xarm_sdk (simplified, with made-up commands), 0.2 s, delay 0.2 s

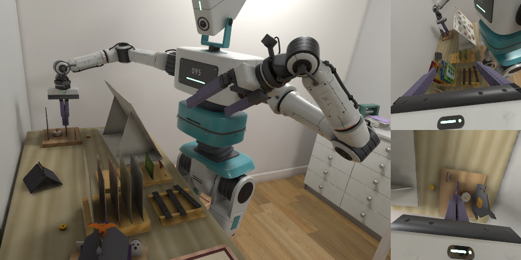R 431 -574 902, 2 7 -100, 97 -26 0, 3. L 323 258 1204, 9 -79 -61, -96 9 -26, 128. Base. Camera 830 729 1398, -65 -67 -36, -74 67 10
right.set_servo_cartesian([430.7, -573.7, 902.4, 180.0, -4.0, 74.9])
right.set_gripper_position(17)
left.set_servo_cartesian([323.3, 258.0, 1204.5, -157.1, -48.6, -112.6])
left.set_gripper_position(850)
base.move(0.0, 0.0, 0.0)

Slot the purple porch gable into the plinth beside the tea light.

right.set_servo_cartesian([430.9, -573.3, 896.2, 179.9, -4.0, 74.9])
right.set_gripper_position(0)
left.set_servo_cartesian([323.3, 257.9, 1204.4, -157.1, -48.6, -112.6])
base.move(0.2, 0.0, 0.0)
